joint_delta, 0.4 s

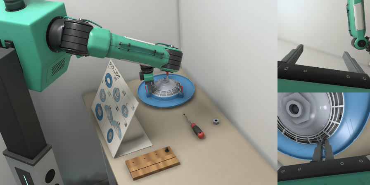R joints 53 40 -88 84 62 -67 -73, 557 -251 48, 0 -1 -100, -84 -55 1, 8. L joints -13 6 -32 129 68 -23 29, 412 -59 407, 57 -78 27, 14 -23 -96, 110. Torso joints 897. Base. Camera -864 -1083 1202, 69 44 -58, 47 -88 -10

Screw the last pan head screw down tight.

R496500506499499497613499 B500500500
